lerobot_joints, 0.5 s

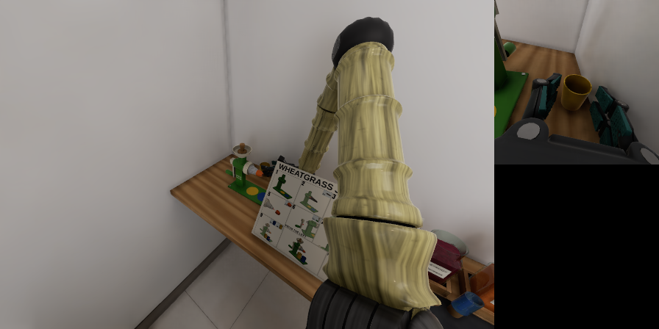R joints 143 38 -33 116 131 -56 7, 666 -656 66, 92 -6 -38, -6 -100 0, 63. Torso joints 649. Base. Head -39 34. Camera 119 -57 636, 64 -52 -56, -63 -78 0
{"j1.pos": 142.5, "j2.pos": 38.1, "j3.pos": -33.5, "j4.pos": 116.3, "j5.pos": 131.0, "j6.pos": -56.4, "j7.pos": 7.1, "grip.pos": 56, "t1.pos": 649.0, "forward.pos": 0.0, "left.pos": 0.0, "turn_left.pos": 0.0, "pan.pos": -39.2, "tilt.pos": 34.3}

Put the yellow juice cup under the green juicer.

{"j1.pos": 139.5, "j2.pos": 38.4, "j3.pos": -29.8, "j4.pos": 112.7, "j5.pos": 132.5, "j6.pos": -54.6, "j7.pos": 7.3, "grip.pos": 56, "t1.pos": 649.1, "forward.pos": -0.1, "left.pos": 0.0, "turn_left.pos": 0.0, "pan.pos": -39.1, "tilt.pos": 34.3}
